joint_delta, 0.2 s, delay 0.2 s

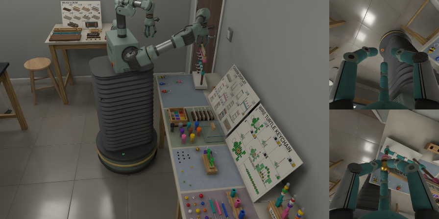R joints 114 15 -95 61 -110 114 -54, 609 -78 1080, 13 10 -99, -43 -89 -14, 13, tips 0 -13 145, 13 7 146, -14 8 145. L joints 148 64 -125 128 157 -112 -127, 328 318 1035, 0 0 -100, 76 -65 0, 32, tips 0 24 146, 21 -12 147, -21 -12 147. Torso joints 278. Base. Camera -349 -1696 1867, 31 73 -61, 93 -36 3

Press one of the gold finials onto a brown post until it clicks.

R506497498495502505494505t500524485i469482475m530483477 L503502500502502499502500t500500500i500500500m500500500 B500500500
